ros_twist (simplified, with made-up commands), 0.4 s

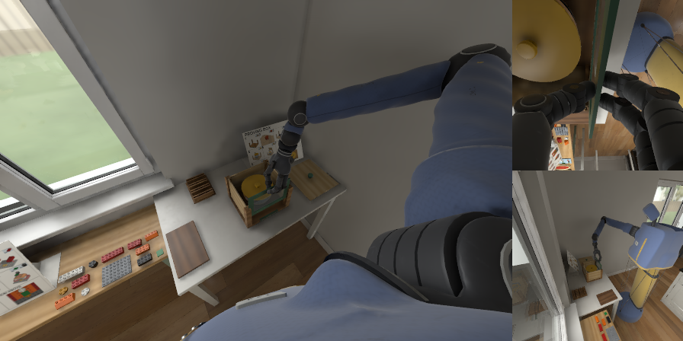R 558 -298 253, -13 33 -93, -98 -19 7, 1, tips 0 -13 176, 15 11 178, -15 10 178. Base. Head -23 47. Camera 130 -41 914, 62 -27 -74, -40 -92 0

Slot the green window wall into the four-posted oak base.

twist: {linear: {x: 0.002, y: 0.001, z: -0.145}, angular: {x: 0.00, y: 0.00, z: 0.00}}
gripper: {position: 0.000}
thumb: {thumb_x: 0.000, thumb_y: 0.000, thumb_z: 0.000}
index: {index_x: 0.000, index_y: 0.000, index_z: 0.000}
middle: {middle_x: 0.000, middle_y: 0.000, middle_z: 0.000}
cmd_vel: {linear: {x: 0.000, y: 0.000}, angular: {z: 0.000}}
head: {pan: 0.00, tilt: 0.00}
